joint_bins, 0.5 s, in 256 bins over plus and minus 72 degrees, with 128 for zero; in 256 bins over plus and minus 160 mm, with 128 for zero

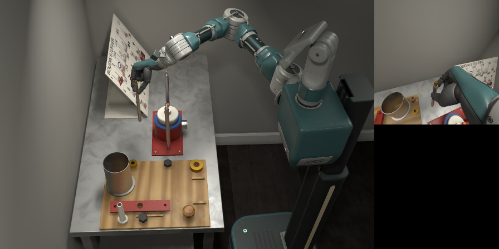R joints 97 70 -81 116 61 -75 99, 574 -256 350, 33 38 -86, 75 -66 0, 0, tips 14 37 124, 16 58 125, 7 45 63, -10 42 56, -22 41 51. Torso joints 681. Base. Camera 518 886 1428, -7 -66 -75, -99 11 0

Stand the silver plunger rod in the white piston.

133 161 134 141 149 133 102 0 128 128 128 128 128 128 128 128 128 128 128 128 128 128 128 132 128 128 128
